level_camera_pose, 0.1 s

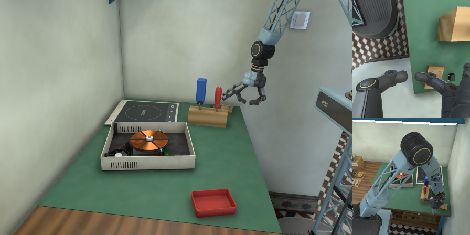R 392 470 1190, -9 100 3, -96 -10 26, 15, tips 0 -20 158, 30 124 157, 0 18 160, -30 125 157. Base. Camera 557, 2 43 90, 100 -4 0
R598617548491600503404490526015t500500500i500500500m500500500r500500500 B500500500

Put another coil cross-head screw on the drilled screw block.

R606613536491600501403491523015m500499500
